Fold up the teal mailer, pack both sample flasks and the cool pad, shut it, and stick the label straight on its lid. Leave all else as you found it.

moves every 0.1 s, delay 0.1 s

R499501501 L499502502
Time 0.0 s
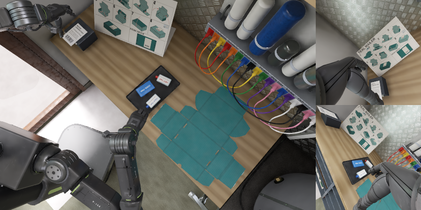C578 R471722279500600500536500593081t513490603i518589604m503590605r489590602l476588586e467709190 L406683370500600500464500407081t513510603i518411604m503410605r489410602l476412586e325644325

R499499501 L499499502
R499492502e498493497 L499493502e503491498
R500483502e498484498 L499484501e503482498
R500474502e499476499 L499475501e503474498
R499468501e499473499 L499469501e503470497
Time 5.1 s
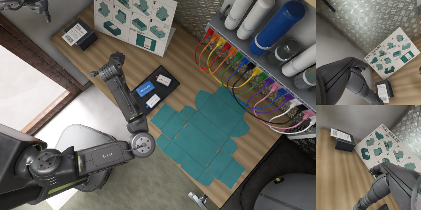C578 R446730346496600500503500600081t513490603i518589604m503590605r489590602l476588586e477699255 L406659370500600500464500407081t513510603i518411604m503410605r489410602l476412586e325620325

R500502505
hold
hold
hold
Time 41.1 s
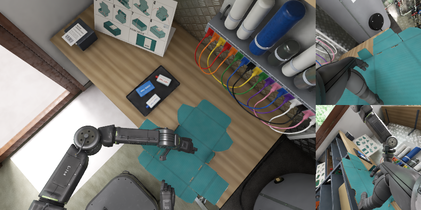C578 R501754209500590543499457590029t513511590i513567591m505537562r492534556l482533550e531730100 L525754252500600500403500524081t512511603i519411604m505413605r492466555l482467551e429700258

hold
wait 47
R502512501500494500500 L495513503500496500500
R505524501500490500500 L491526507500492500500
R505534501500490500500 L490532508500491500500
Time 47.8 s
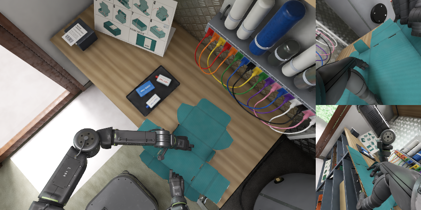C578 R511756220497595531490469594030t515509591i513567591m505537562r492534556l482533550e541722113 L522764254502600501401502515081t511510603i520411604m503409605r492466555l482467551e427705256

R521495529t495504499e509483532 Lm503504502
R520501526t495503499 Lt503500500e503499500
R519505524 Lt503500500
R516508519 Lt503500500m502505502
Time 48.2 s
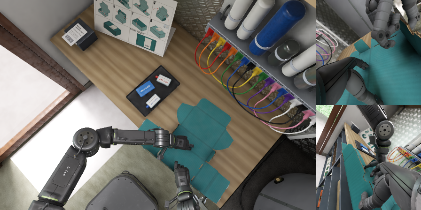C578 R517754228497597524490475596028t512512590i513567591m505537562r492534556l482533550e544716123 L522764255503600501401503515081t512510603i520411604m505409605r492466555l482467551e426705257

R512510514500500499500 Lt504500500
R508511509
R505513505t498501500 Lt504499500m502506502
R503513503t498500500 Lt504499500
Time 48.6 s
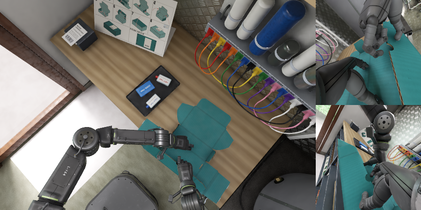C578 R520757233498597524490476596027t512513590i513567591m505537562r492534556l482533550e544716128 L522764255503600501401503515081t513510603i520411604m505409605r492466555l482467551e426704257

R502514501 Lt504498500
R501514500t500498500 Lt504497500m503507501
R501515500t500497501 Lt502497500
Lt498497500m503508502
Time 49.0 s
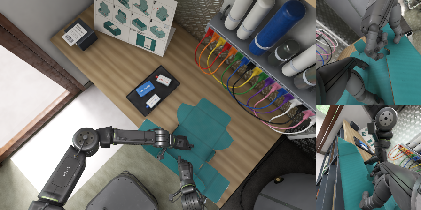C578 R521759233498597524490476596026t511514589i513567591m505537562r492534556l482533550e543717128 L522764255503600501401503515081t515510602i520411604m504408605r492466555l482467551e426704257

Rt500496501 Lt501497500
Lt502498501m504509503
Rt500495501 Lt502498501m504510503
Lt501498501
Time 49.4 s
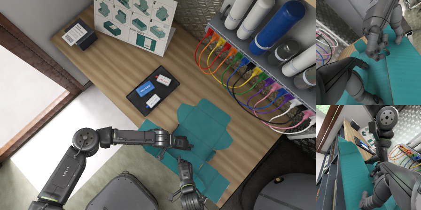C578 R520760233498597524490476597026t512513590i513567591m505537562r492534556l482533550e543717128 L522764255503600501401503514081t514509602i520411604m504408605r492466555l482467551e427704257

Rt499495501 Lm504511502
Rt499496501 Lt498498500
Lt502498500m504511502
Lm504512502
Rt498496501 Lt502498501
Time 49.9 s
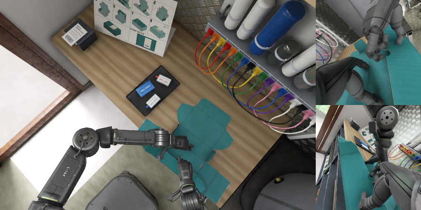C578 R520760233498597524490476597028t514511590i513567591m505537562r492534556l482533550e543717128 L522764255503600501401503514081t514509602i520411604m504408605r492466555l482467551e427704257

Lt500498501m505512503
R502510500 Lt498498501m505513503
hold
Rt496499500 Lt502498500
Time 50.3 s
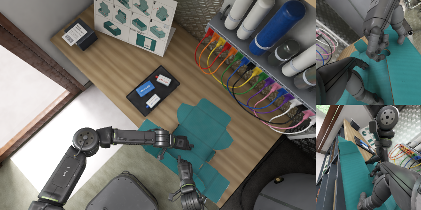C578 R520760233498597524490476597030t515509591i513567591m505537562r492534556l482533550e543717129 L522764255503600501401503514081t514509602i520411604m505409605r492466555l482467551e427704257

Lm503512502
Rt495499500 Lt502499500m502512502
Rt495500500 Lt498499500m501511502
Lt501499500
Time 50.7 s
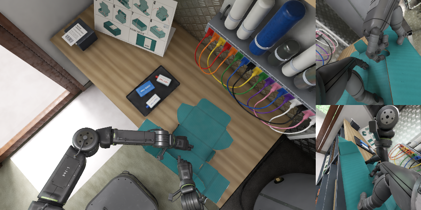C578 R520760233498597524490476597030t514510591i513567591m505537562r492534556l482533550e543717128 L522764254503600501401503515081t515508602i520411604m508412605r492466555l482467551e427704257

Lm500509502
Lm499508502
Rt495500500 Lt500499501m499507503
Lt499499501m499506503
Rt494500500 L499509500t498499500m498506502
Lm498505502
Rt494500500 Lt502500500
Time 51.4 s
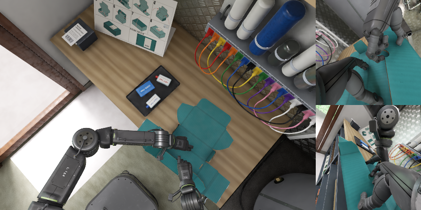C578 R520760233498597524490476597029t514510591i513567591m505537562r492534556l482533550e543717128 L522764254503600501401503515081t514507603i520411604m507413606r492466555l482467551e427704257

Lm498504502
Lt502500500
Rt494501500 Lt499500500m498503502
Lt502500500
Lt497500500m498502501
Lt501500500
Rt494500500 Lm498501501
hold
Lt499500500
Rt493500500 Lt498500500m497501502
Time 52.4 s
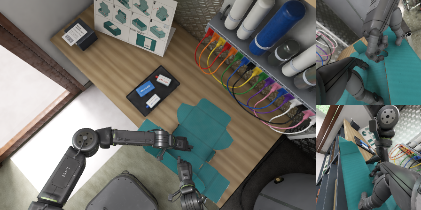C578 R520760232498597524490476597028t513511591i513567591m505537562r492534556l482533550e543717128 L522764254503600501401503515081t515507603i520411604m506412605r492466555l482467551e426704257

Lt502500500m497500502
Lt502500500
Lt501500500
Rt494500500 Lm498500501
Lt498500500m498499501
Lt502501500
Lt501501500
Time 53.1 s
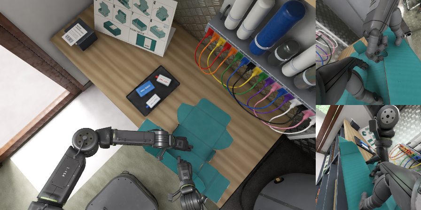C578 R520760232498597524490476597028t512511591i513567591m505537562r492534556l482533550e543717128 L522764254503600500401503515081t515506603i520411604m505411606r492466555l482467551e426704257

Rt495500500
Lt499500500m498498501
Lt498500500
hold
Lt502501500m499498501
hold
Lt501500499m499497500
Lt498500499
hold
Rt496500500 Lt501500500
Lt501500500
Rt496499500 Lt500500501
Lt498500500m498497501
Lt502500500
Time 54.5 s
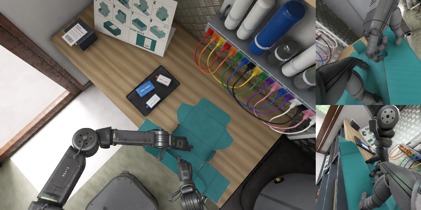C578 R520760232498597524490476597028t513511590i513567591m505537562r492534556l482533550e543717128 L522764254503600501401503515081t515507603i520411604m505411605r492466555l482467551e426704257

hold
Lt501500500
Lm499496501
hold
Lt497500500
Lt499500500
Lt502501500
Lt502501500
hold
Lt500501500
Lt497500500
Lt501500500m498495500
Lt501500500
Rt497499500
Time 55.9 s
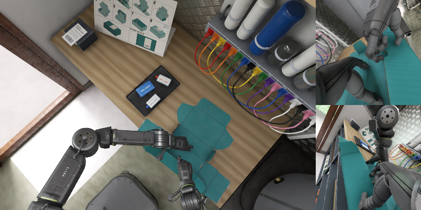C578 R520760233498597524490476597028t513511590i513567591m505537562r492534556l482533550e543717128 L521764254503600500401503515081t515506603i520411604m505411605r492466555l482467551e426704257

Lt500500499
Lt498500499
Lt501501500
Lt501500500
hold
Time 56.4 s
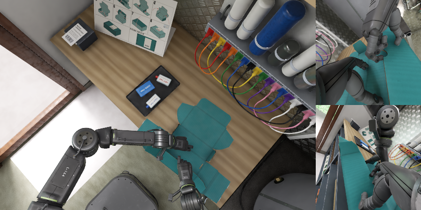C578 R520760233498597524490476597028t513511590i513567591m505537562r492534556l482533550e543717128 L522764254503600501401503515081t515507603i520411604m505409605r492466555l482467551e427704257

Lt501500500
Lt499499500m499498501
Rt497499501 Lt501500500
Lm500500501
Lm500501501
Lt500500501m500502501
Lt497499500
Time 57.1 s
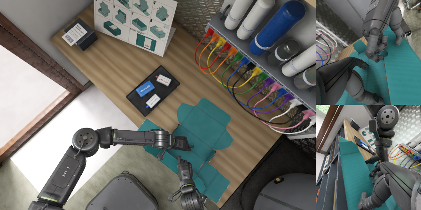C578 R520760233498597524490476597029t513511591i513567591m505537562r492534556l482533550e543717128 L522764254503600501401502515081t515507602i520411604m505407605r492466555l482467551e427704257

Lt501499500m500503501
Lt500499500m501503502
Rt496500500 Lt498499500m501504502
Lt499499500
Lt501499500m501505502
hold
Lt501499501m501506502
hold
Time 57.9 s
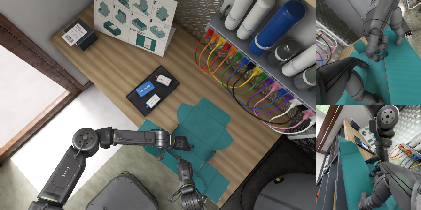C578 R520760233498597524490476597028t513511591i513567591m505537562r492534556l482533550e543717128 L522764254503600501401503515081t515508602i520411604m505407605r492466555l482467551e427704257

Rt496499500 Lm501507502
hold
Lt499499500m501508502
Lt501499500
R502504501 Lt500499500
R502498501 Lm501509503
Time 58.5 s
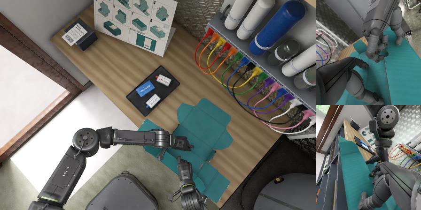C578 R520760233498597524490476597028t513511590i513567591m505537562r492534556l482533550e543717128 L522764254503600501401503515081t516508602i520411604m505408605r492466555l482467551e427704257

R500491499
R498484497 Lt497498500m500510503
R495480493 Lt500499501
R492478489t499501500 Lt499498501
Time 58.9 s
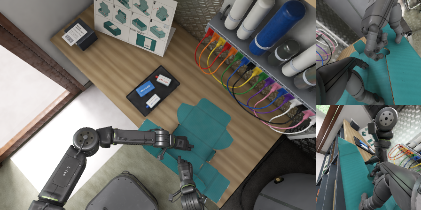C578 R520758232498597524490476597030t511510591i513567591m505537562r492534556l482533550e543717128 L522764254503600500401503515081t516508602i520411604m506409605r492466555l482467551e426704257

R489476486
R487474483
R486471483t501501500 Lm500509502
R487468483t501501500 Lt501499500
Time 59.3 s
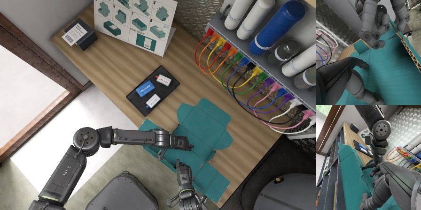C578 R517751229498597524490475596029t510510591i513567591m505537562r492534556l482533550e545715125 L522764254503600500401503515081t515508603i520411604m506410605r492466555l482467551e426704257

R490473487
R493483492t502500500
Lt500498500m500510502
Lt497498501m500510503
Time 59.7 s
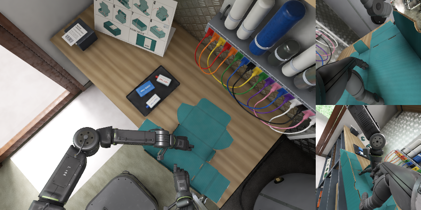C578 R514742224498597524490475596028t512511591i513567591m505537562r492534556l482533550e547712123 L522764254503600500401503515081t516508602i520411604m506410605r492466555l482467551e426704257

Lt501498501
Lt500498501
Lt498498500
Lt501499500
Lt500499500m499510502
R501500501
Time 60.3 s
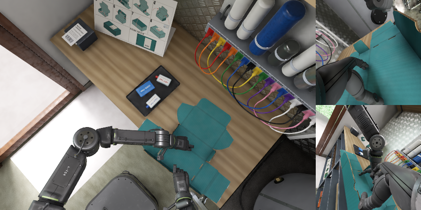C578 R514742224498597524490476596028t513511591i513567591m505537562r492534556l482533550e547712123 L522764254503600500401503515081t515508602i520411604m505410605r492466555l482467551e426704257

Lm499511502
R500500501 Lt498498500
Lt501498500
Lt501498501
hold
Lt500498501
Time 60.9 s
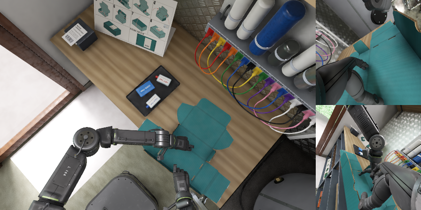C578 R514742224498597524490476596028t513511591i513567591m505537562r492534556l482533550e547712123 L523764254503600500401503515081t515508602i520411604m505410605r492466555l482467551e426704257

hold
Lt502499500
Lt501499500m500511503
Lt500499500
hold
Lt499499500
Lt501499500
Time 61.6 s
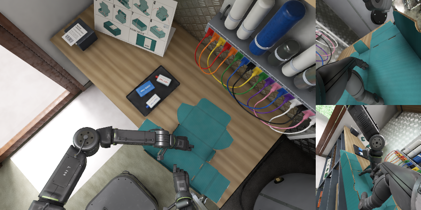C578 R514742224498597524490476596028t513511591i513567591m505537562r492534556l482533550e547712123 L522764254503600500401503515081t515508602i520411604m505410605r492466555l482467551e426704257

hold
Lt500499501
Lt501499501
Lt499499500m500511502
Lt501499500
hold
Lt499498500
Lt501499500
Lt501499501
Lt500499501
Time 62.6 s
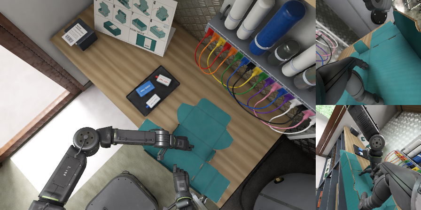C578 R514742224498597524490476596028t513511591i513567591m505537562r492534556l482533550e547712123 L523764254503600500401503515081t515508602i520411604m505410605r492466555l482467551e426704257

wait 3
Lt497498500
Lt501499500
Lt500499500
hold
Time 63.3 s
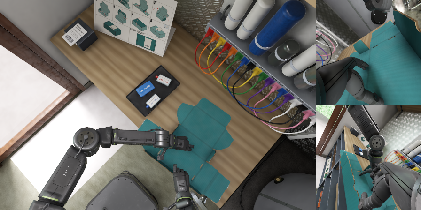C578 R514742224498597524490476596028t513511591i513567591m505537562r492534556l482533550e547712123 L523764254503600500401503515081t515508602i520411604m505410605r492466555l482467551e426704257

Lt498498500
Lt501499500
hold
Lt501499501
hold
Lt499498501
Lt501499500
hold
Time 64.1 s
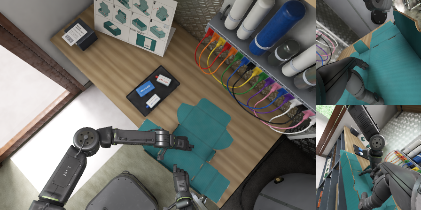C578 R514742224498597524490476596028t513511591i513567591m505537562r492534556l482533550e547712123 L523764254503600500401503515081t515508603i520411604m505410605r492466555l482467551e426704257

Lt499499500
Lt501499500
hold
Lt500499500
Lm499512503
Lt497498501
Lt501499501
Lt501499500
Lt501499500
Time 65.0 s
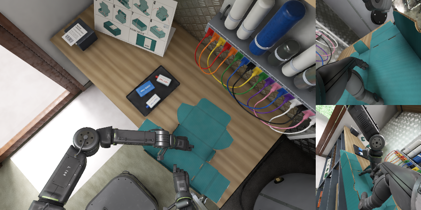C578 R514742224498597524490476596028t513511591i513567591m505537562r492534556l482533550e547712123 L523764254504600500401503515081t515508602i520411604m505410605r492466555l482467551e426704257

Lt499499500
Lt501499500
hold
Lt500499500m500512502
Lt499499501
hold
Lt502499501
Lt501498500m500511502
Lt500498500
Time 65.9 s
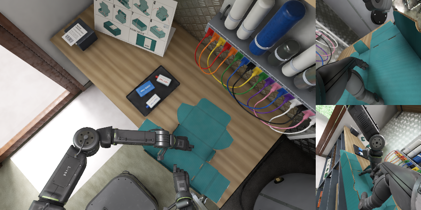C578 R514742224498597524490476596028t513511591i513567591m505537562r492534556l482533550e547712123 L523764254503600500401503515081t515508603i520411604m505411605r492466555l482467551e426704257

Lt501499500
hold
Lt499499500
Lt497498500
hold
Lt502499500
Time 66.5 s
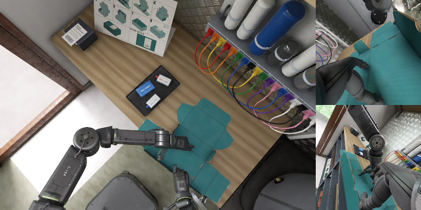C578 R514742224498597524490476596028t513511591i513567591m505537562r492534556l482533550e547712123 L523764254503600500401503515081t514508602i520411604m505410605r492466555l482467551e426704257

Lt502499500
Lt501499501
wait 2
Lt498498500
Lt501499500
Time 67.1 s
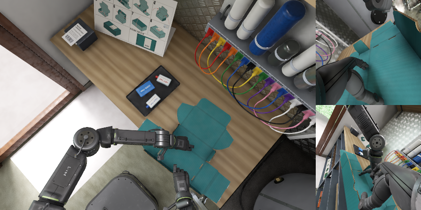C578 R514742224498597524490476596028t513511591i513567591m505537562r492534556l482533550e547712123 L523764254503600500401503515081t515508602i520411604m505410605r492466555l482467551e427704257

Lt500499500
hold
Lt498499500
Lt502499500
Lt501499500
Lt501499501
hold
Lt499499501m499511503
Lt502499500
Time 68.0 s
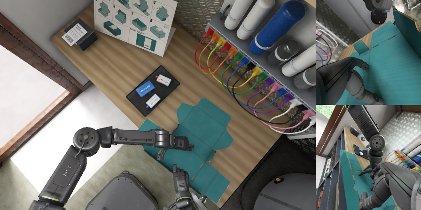C578 R514742224498597524490476596028t513511591i513567591m505537562r492534556l482533550e547712123 L523764254503600500401503515081t515508603i520411604m505410605r492466555l482467551e426704257

Lt501499500
Lt500499500
Lt501499500
hold
Lt500499500
hold
Lt498499500
Lt502499500
Lt501499500m500512502
Lt501499501
hold
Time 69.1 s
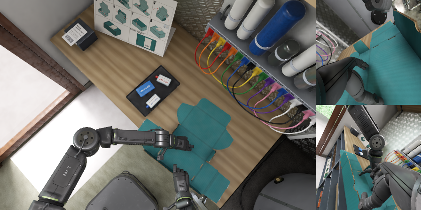C578 R514742224498597524490476596028t513511591i513567591m505537562r492534556l482533550e547712123 L522764254503600500401503515081t515508602i520411604m505410605r492466555l482467551e426704257

Lt499499501
Lt502499500m500511502
Lt501499500
R499506498501499500500 Lt500499500
R498515495503497501500 Lt501499500
